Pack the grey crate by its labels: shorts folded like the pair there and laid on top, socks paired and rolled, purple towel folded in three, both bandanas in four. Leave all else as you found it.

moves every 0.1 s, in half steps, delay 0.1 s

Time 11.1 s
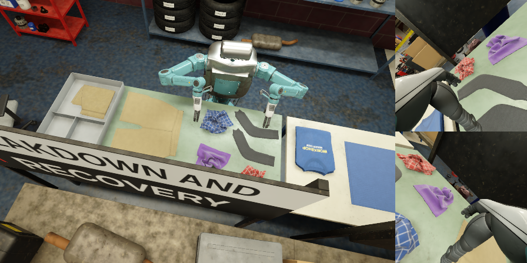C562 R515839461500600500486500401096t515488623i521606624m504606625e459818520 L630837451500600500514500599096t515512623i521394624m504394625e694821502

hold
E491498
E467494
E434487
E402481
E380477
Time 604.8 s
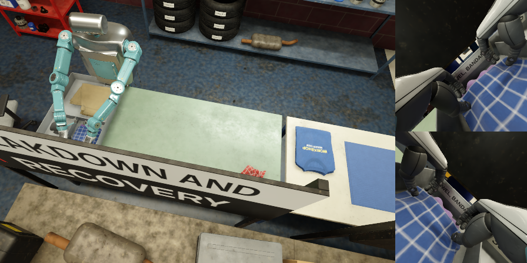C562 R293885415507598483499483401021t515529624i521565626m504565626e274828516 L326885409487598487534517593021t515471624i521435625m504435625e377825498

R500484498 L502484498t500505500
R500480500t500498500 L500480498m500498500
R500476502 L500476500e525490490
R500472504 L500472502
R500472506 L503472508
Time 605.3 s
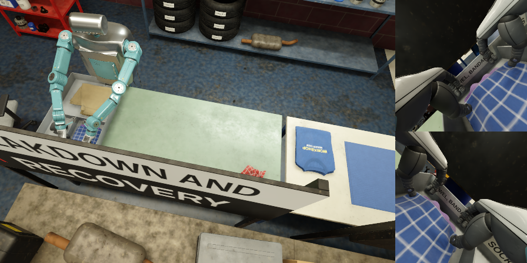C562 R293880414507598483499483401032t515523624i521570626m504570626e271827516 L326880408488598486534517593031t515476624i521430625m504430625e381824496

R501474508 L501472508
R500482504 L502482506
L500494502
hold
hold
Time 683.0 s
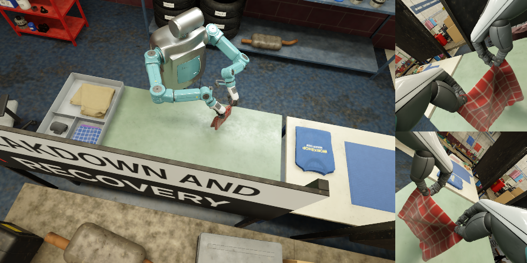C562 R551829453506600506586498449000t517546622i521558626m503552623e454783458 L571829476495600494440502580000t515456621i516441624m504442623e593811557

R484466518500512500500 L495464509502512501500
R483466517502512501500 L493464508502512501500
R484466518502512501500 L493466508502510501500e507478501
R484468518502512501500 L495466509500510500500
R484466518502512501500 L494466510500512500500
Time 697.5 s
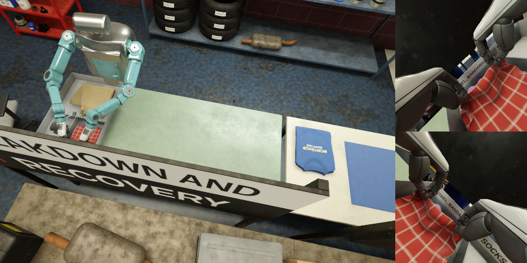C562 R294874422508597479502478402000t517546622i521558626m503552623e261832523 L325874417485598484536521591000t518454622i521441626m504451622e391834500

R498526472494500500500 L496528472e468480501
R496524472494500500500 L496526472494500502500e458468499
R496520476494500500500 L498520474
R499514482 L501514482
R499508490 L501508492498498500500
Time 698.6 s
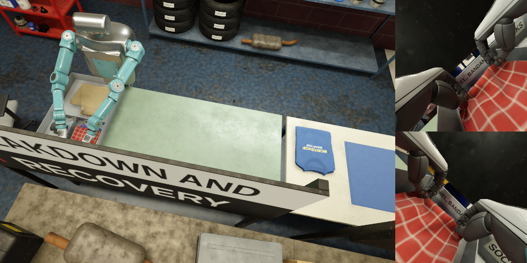C562 R293882413508596473502473404000t517546622i521558626m503552623e272831519 L324882408483596478535527590000t518454622i521441626m504451622e375824501

R500498500t500511495i499485494m501499500 Lt499488494i500515494m500498501
Rt498493501i500498498m501507502 L500498500t497507501i500503499m500491503
R500498500t498490502i501499499m500506502 L500498500t496510502i500501499m500491503
R500498500500502500500t498483502i501505499m500512501 L500496500t496517502i499495500m500486503
R500498500t499489502i501503500m500504501 Lt497511501i500497500m500495501
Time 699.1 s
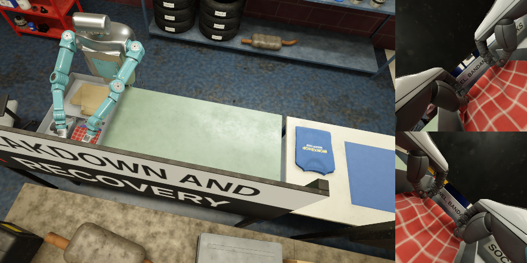C562 R293881413508596473502473404003t516539623i521557625m504557625e272831519 L324881408483596478535527590003t516461623i521442625m504443624e375824501

R500498500t500491501i500507500m500507500 L500496500t499509500i500493500m500493500
R500498500t500498500i500503500m500502500 Lt500502500i500498500m500499500
R500496500t500494500i500508500m500507500 L500498500t501506500i500493500m500494500
Rt500494500i500507500m500507500 L500498500t501506500i500493500m500494500
hold
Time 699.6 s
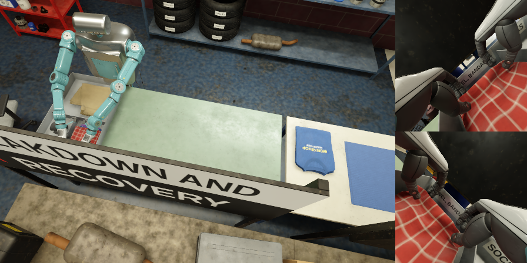C562 R293880413508596473501473404024t515528624i521566625m504566625e272831519 L324880408483596478535527590024t515473624i521434625m504434625e377825501

Li500497500
hold
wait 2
R500496500t500499500 L500496498
R500490500502500498500i500501500 L500490498502500500500t500501500m500499500
R500484500 L498482498
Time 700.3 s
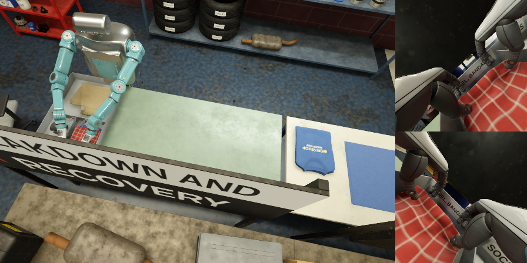C562 R293880413508596473501473404032t515524624i521570625m504571625e271830519 L324880408483596478535527590032t515477624i521430625m504430625e378825500

R498480500t500499500 L500480498i500499500
R500478500502498500500 L502480498502500500500e517492491
R500478500 L500480500e515488491
R500480502502500500500 L500478502502500498500e517490491
R500480502 L500480504e517494491
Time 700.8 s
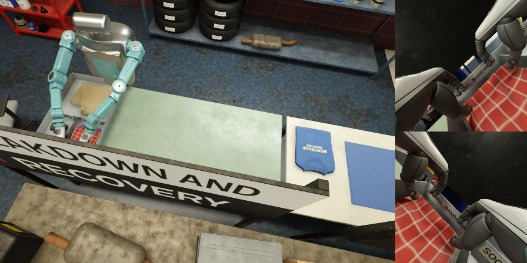C562 R293875414509596475501475403033t515523624i521571625m504571625e270828519 L324875408484597480535525590033t515477624i521429625m504429625e380823499

R502484502502500500500 L500484504502502500500e515494493
R500488502 L500488502e511494493
R500494502 L500494502502500500500e504496496
Le500498498
hold
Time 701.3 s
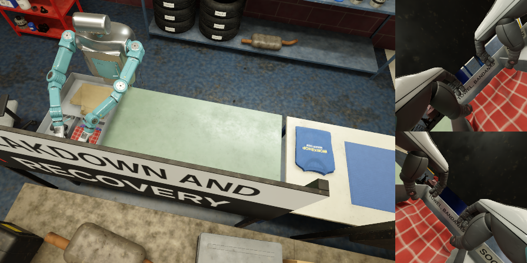C562 R293871414509597476501476403033t515523624i521571625m504571625e268827519 L324871408484597481535523591033t515477624i521429625m504429625e383821497

hold
R500502504502500502500t500504500i500496500m500497500 L500500504t500499500i500501500m500501500
R501504508t501507499m500498500 L501502508t500493499i500504499m500502499
R501504510t500502500i500499500 L501504510t500499500i500502500m500502500
R501504510t500504500i500496500m500495500 L501504510t500495500i500506500m500507500
R501504508 L501504508t500498501i500508501m500509501
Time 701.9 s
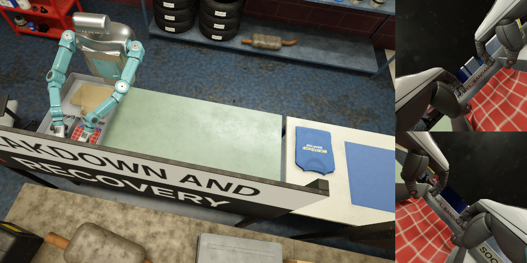C562 R293872415508597477501477403026t515527624i521568625m504569625e267828520 L324872410484597481535523591027t515474624i521431625m504430625e386822497

R500506506t500503500i500494500m500495500 L501506508t500495500i500506500m500504500
R500508506t500504500m500495500 L501508508t500497500i500505500m500505500
R501508508i500496500m500495500 L501508508t500496500i500505500m500505500
R501508508t500503500i500496500m500495500 L500508506498500502500
R500508506498500500500t500504500i500496500m500495500 L500508506t500497500i500505500m500505500
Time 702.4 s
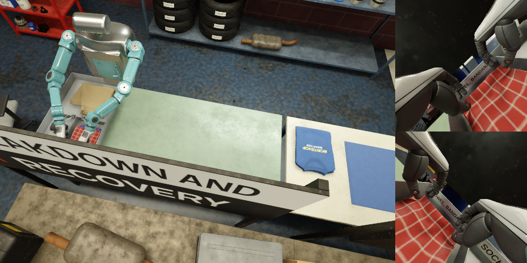C562 R293874417508597477501477403015t515531624i521562625m504561625e265830521 L324873412484597481535523591015t516469624i521440626m504440625e389824496

R500508504i500496500 L500508506t500496500m500503500
R500510504t500504500i500496500m500495500 L502510504i500505500m500504500
R502510504t500504500i500495500m500495500e494500500 L502512504t499496500i500506500m500505500
R502510504t500504500i500495500m500495500 L500510504t499496500m500505500
R500506502t500504500i500495500m500496500 L500506502t500496500
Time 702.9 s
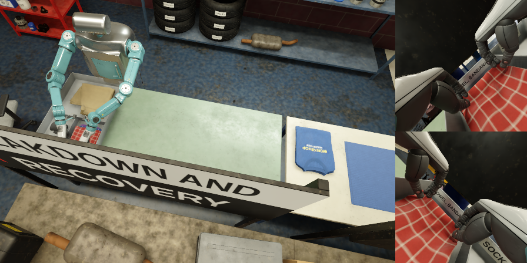C562 R294876419508597476501476403003t515536624i521556625m504554625e264831522 L325876413483597480535525590003t516464624i521446626m504446626e392827497

Rt500504500i500496500m500498500 Lt500496500
Rt500504500 Lt500496500
Rt500506498i499495498m500498499 Lt500495500
Rt501517493i499487495m501494497 Lt501491497i499507497m500503498
R500502500t502521491i498485493m501493496 L500502500t502483493i498513495m500506497
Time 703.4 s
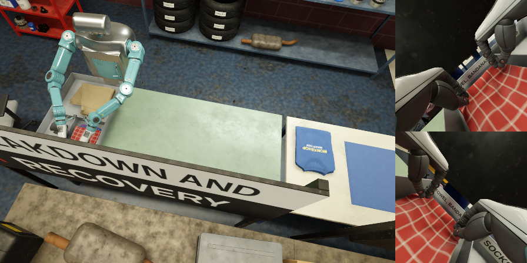C562 R294877419508597476501476403000t515541624i521551626m504550625e263831522 L325877413483597480535525590000t515460625i521449626m504449626e392827497

R500504498t502512495i499491496m500497498 L498504498t501489495i499509496m500504498
R500508496t501502499i500497499m499500500 L498506496t501494498i500505498m500501500
R500508494498500500500t501500499i503498499m499501500 L498508494498500500500t501499499i501502499m500499500
R500510494 L500510494
R500510494i500498499 L500512494t501498499i500499500
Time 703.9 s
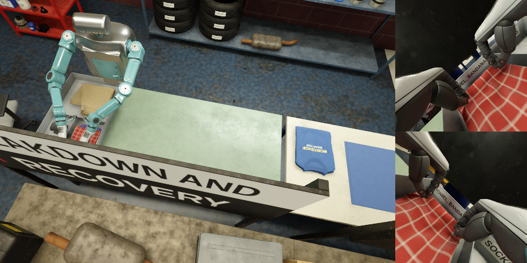C562 R294878418508597476501475403000t514542623i521551626m504549624e265832522 L324878413483596480535525590000t514460624i521452625m504451625e390827497

R500510494t502511496i499491497m501495499 L500510494t501497499i500499500
R500510494498500500500t503524489i498483492m501491496 L498508494m500501500
R500510494t505532483i497477488m501488494 L500510494498500500500
R500510494 L500510494i500502499m500502500
R500508494i497478488 L501512494t503483493i499511495m501506497
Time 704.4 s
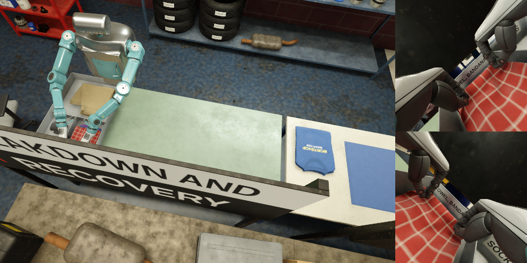C562 R293881417508596474501474403000t514545622i521549625m504547624e267832521 L324880411483596479535526590000t514461624i521452625m504451625e386827498

R500508494498500500500 L500510494t505470486i498519490m501510495
R500510494 L498510494t506465482i497521488m501511494
R500512494 L500510494498500500500
R500512496 L500510496i497521488
R500510496498500500500 L502512496498498500500
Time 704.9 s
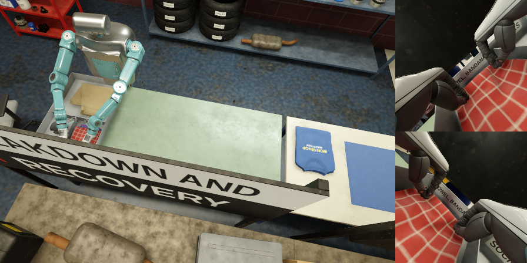C562 R293883415508596474501474404000t515546622i522550625m506547624e270832520 L324883409483596478535527590000t512456623i521454624m504452625e381827500

R500510498 L500510498e473492510
R498510498 L500510500e481496508
Le492498505
hold
hold
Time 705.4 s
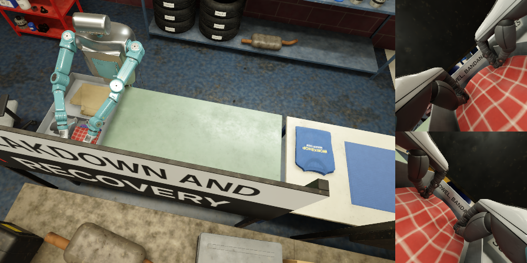C562 R293886414508596473501473404000t515546622i522550625m506547624e272832520 L324886409483596477534527590000t513455623i521454624m505452625e376826501

hold
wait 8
R500494500 L500494498
R500488500 L500486498
R500478500500500498500 L498476498
R500472500 L500472498
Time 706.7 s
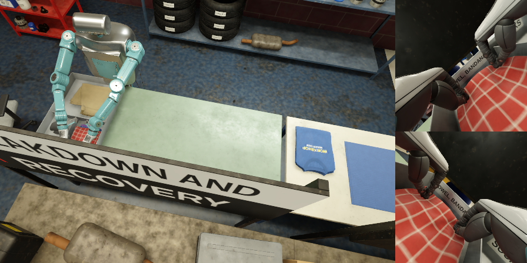C562 R293884414508596473501473404000t515546622i522550625m506547624e272832520 L324884409483596477534527590000t513455623i521454624m505452625e377825501

R500470502 L500470500502502502500
R500472502502500500500 L500470500
R500472502504500500500 L500472502502500500500
R502470504504500500500i497478488m499492494 L502472504504500498500t505478489i498515492m500507495
R500470506t503522488i498483491m499495496 L500470506t504484492i499509495m499504497
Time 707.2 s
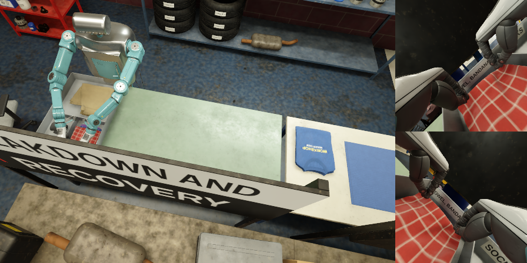C562 R293877415509596474501474403000t515546622i522550625m506547624e268830520 L324877409483596478535526590000t513455623i521454624m505452625e385824497

R500472506504500500500t502514493i499488495m498497498 L500470506502500500500i500508495m499504497
R500472506t500506497i500493498m497500500 L501472508504500500500t502493496i500504498m500501499
R503472508504500500500t500497500i500499500m498503502 L503474508t500503501i498496502m500499501
R501476508t499495501i498501501 L501478508502500498500t500507502i498494503m500498501
R500484506502500500500 L500484506502500498500t500506502
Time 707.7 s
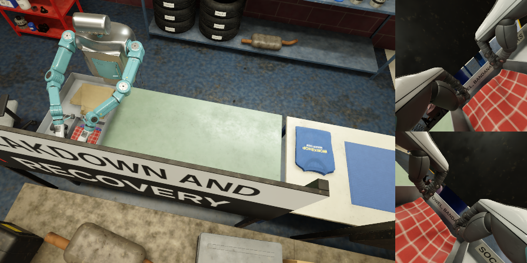C562 R294870417509597477501477403000t514545622i523550626m503549625e265828520 L324869411484597481535523591000t514453621i524453624m503450625e390821495

R500492502t500499500m500501500 L500490504t500505501i500498500m500499500
Li501499500e504492498
Rt501505498i499496499m501498499
Rt503518492i498488494m501493496 Li501498501
Rt503522489i498485492m501492495
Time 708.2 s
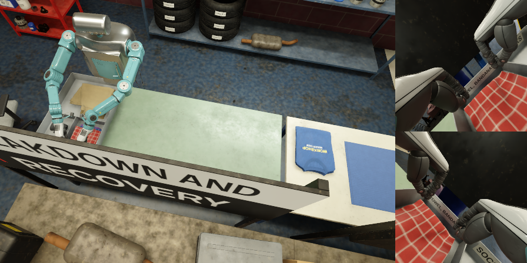C562 R294867417509597478501478403000t513542622i522550626m503551626e264827520 L325867412485597482535522591000t512456621i523451625m503449626e391819494

Rt502513494i499492496m501495497
R500498502t503506497i501496499m501497499 L502498502
R499488510502500500500t504501499i505499500m501499499 L505488508502500500500t500502501i500499500m501499500
R497476518504500502500t501493501i501506501m500503500 L509476513504500500500t501504501i500496500m501496500
R496460526506500501500t500483502i502515503m499511501 L516460523506500498500t501511501i499488500m501489500
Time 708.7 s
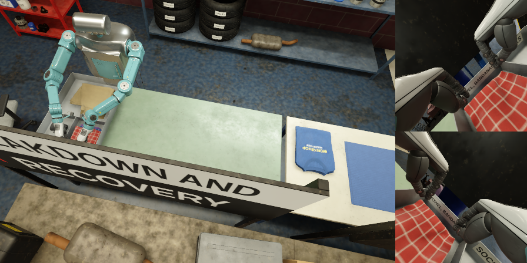C562 R294866418509597478501478402000t513546620i523548625m503550625e263827520 L325866412485597483535522591000t513458622i524450626m503448626e393819494

R493448535508500499500t500488502i501511502m500507501e462476507 L521448530508500497500t501505501i499493500m500495500
R491446541510500499500t500488502i500511501m501510501 L525446534510500497500t501508501i499491500m500492500
R492452543510500501500t501496501i499505499m501505500 L527452536510500497500t501503501i499496500m500497500
R492460543510500501500t501492502i499508500m501509500 L529460538508500495500t501508501i499491500m500491500
R490466543508500501500t501498501i498503500m501503500 L531466538508500495500t501502501i499498500m500498500
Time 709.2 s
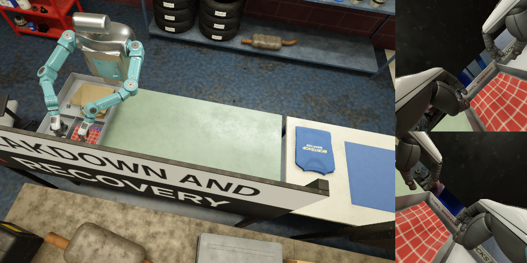C562 R292854428508599485501485401017t513530623i524563627m503562626e254822523 L330854420487599489535515592014t514468624i522438626m504438625e404814492

R488470545506502501500t501494501i498506500m501507500 L533470537506498498500t501507500i499494500m500494500e548480500
R490472545504502502500t501498500i499502499m500502499 L533474537504498498500t500502500i499499500m500499500
R490474547504502502500t501493500i500507499m500507499 L537474537504498496500t500507500i500493500m500493500
R488476547504502502500t500498501i500501500m500502500 L537474537504496496500t500501500i500499500m500498500
R486476547504502502500t501494501i499506500m500506501 L539476537504496498500t500506500i500494500m501494500
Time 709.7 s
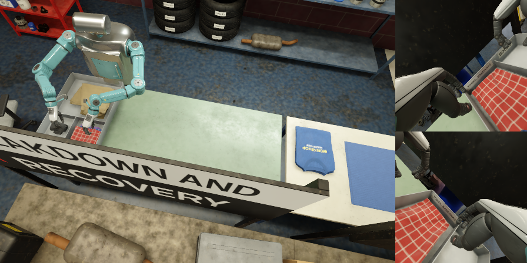C562 R289846440506599490500490401030t515524624i522570626m504569625e246820527 L340846431490599493534510593027t515475624i521432626m504432626e417810492

R486478547504502502500t501498500i499502499m500503500 L541478539504498498500t500502500i500499500m501499500
R486478549504502502500t501494500i499506500m500507500 L545478538504498496500t500507500i500493500m500494500
R486480549506502501500t500499500i500501500m500501500 L545478538504498496500t500502500i500499500m500499500
R484480549506502503500t500494500i500505500m500505500 L547480538504498496500t500506500i500494500m500494500
R482482550504502504500t500498500i500502500m500501500 L549482538504496498500t500501500i500499500m500499500
